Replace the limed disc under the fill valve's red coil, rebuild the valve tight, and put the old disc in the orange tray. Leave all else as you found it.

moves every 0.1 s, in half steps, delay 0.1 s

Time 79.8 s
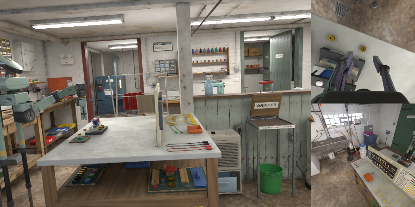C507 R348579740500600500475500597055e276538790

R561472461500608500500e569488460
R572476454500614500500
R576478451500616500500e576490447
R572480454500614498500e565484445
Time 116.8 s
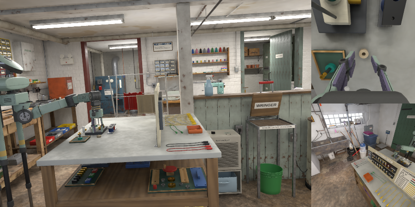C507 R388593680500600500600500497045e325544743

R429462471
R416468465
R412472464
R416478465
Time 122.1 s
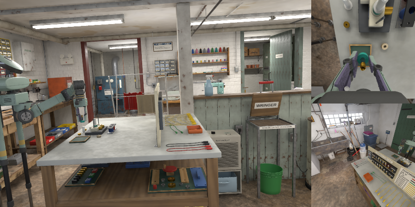C507 R363572683500600499600500497029e315532755

R531480605
R528482601
R528482603
R528480601
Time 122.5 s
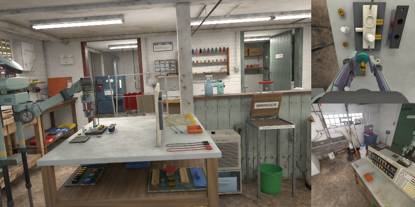C507 R370568705500600499600500497029e308533765

R528482599
R524490588
R522504572
R514534543
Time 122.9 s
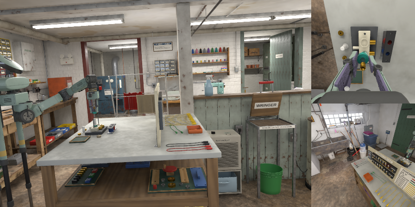C507 R375565725500600499600500497029e303534771

R507564521
R503586506502500500500e493528519
R500588502e490516515
R498568500e492514513
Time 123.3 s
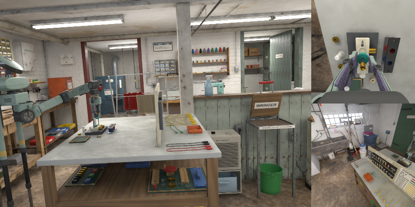C507 R377580729500600501600500497029e302539774

R498540500
R500520500
hold
hold
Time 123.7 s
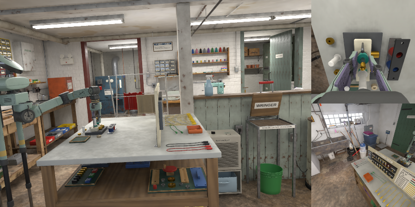C507 R376588730500600500600500497029e301542776

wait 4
R500502500
R500504500
R500508498
R500508500
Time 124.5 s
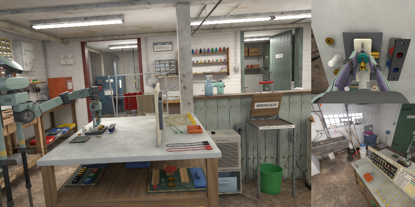C507 R376588729500600500600500497029e301542776

R500508500
R500508500
R500506500
hold
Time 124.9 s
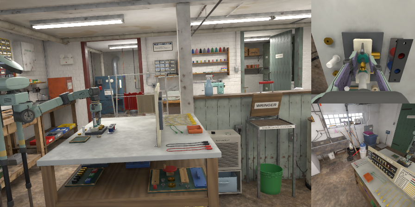C507 R376590729500600500600500497029e301543777

R500500500
hold
hold
R500500500500500500515
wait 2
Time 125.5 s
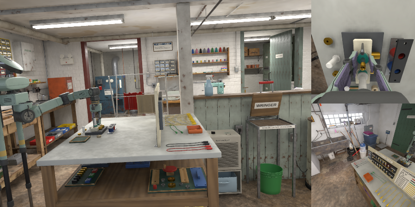C507 R376590729500600500600500497032e301543777

hold
hold
hold
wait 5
R500488500
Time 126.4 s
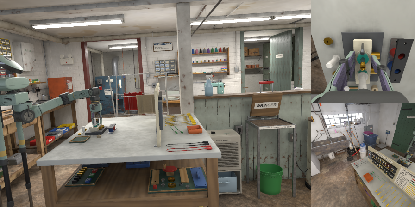C507 R376590729500600500600500497045e301543777

R500472500
R500456500
R500446500
R498438498
